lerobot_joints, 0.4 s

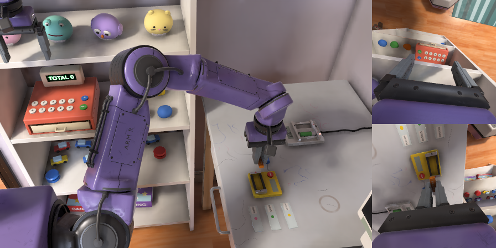R joints 136 12 -63 96 60 -69 -63, 337 -625 844, 1 -1 -100, 0 100 -1, 13. L joints 123 -14 76 24 -1 -143 96, 556 -30 1078, 0 0 -100, 0 100 0, 94. Torso joints 597. Camera -250 -364 1586, 70 -7 -71, -11 -99 -1
{"right_j1.pos": 136.0, "right_j2.pos": 11.6, "right_j3.pos": -63.4, "right_j4.pos": 95.9, "right_j5.pos": 59.7, "right_j6.pos": -69.1, "right_j7.pos": -62.7, "right_grip.pos": 14, "left_j1.pos": 122.8, "left_j2.pos": -13.7, "left_j3.pos": 76.2, "left_j4.pos": 24.5, "left_j5.pos": -0.9, "left_j6.pos": -142.6, "left_j7.pos": 96.1, "left_grip.pos": 100, "t1.pos": 597.5}

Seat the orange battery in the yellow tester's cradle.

{"right_j1.pos": 137.1, "right_j2.pos": 12.0, "right_j3.pos": -64.7, "right_j4.pos": 102.6, "right_j5.pos": 59.6, "right_j6.pos": -64.0, "right_j7.pos": -70.1, "right_grip.pos": 0, "left_j1.pos": 122.9, "left_j2.pos": -13.3, "left_j3.pos": 76.2, "left_j4.pos": 25.1, "left_j5.pos": -1.2, "left_j6.pos": -142.2, "left_j7.pos": 96.0, "left_grip.pos": 100, "t1.pos": 597.8}
